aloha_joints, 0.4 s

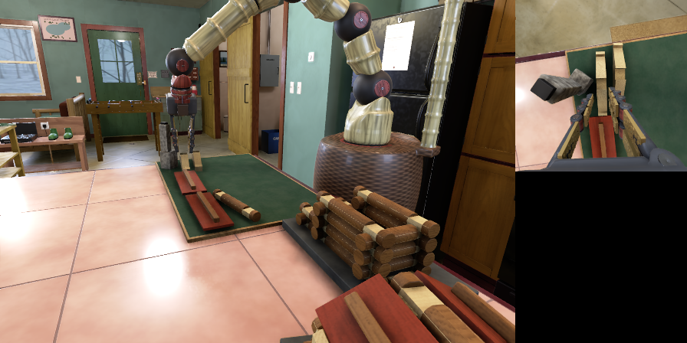R joints 32 26 27 77 -18 50 -84, 552 -403 97, -10 -22 -97, -90 44 0, 32. Torso joints 293. Camera 1075 524 331, -66 -69 -30, -73 68 1
[0.560, 0.448, 0.472, 1.349, -0.317, 0.865, -1.471, 0.24, 0.293]

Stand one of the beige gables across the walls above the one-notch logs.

[0.559, 0.488, 0.497, 1.342, -0.331, 0.813, -1.447, 0.00, 0.293]
